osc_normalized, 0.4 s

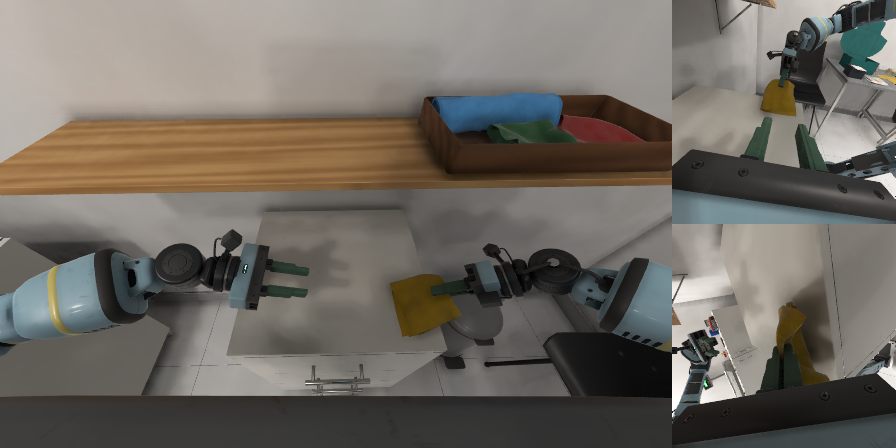R 414 -235 826, 8 82 -57, 0 -57 -82, 3. L 394 68 911, 2 -95 -31, -100 -1 -4, 34. Base. Head 0 49. Camera 186 0 1322, 66 0 -75, 0 -100 0

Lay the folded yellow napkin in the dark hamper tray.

[-0.003, 0.082, 0.120, -0.304, 0.008, -0.002, 0.94, 0.002, 0.000, 0.002, 0.000, 0.000, 0.000, 0.38, 0.000, 0.000, 0.000, 0.000, 0.000]
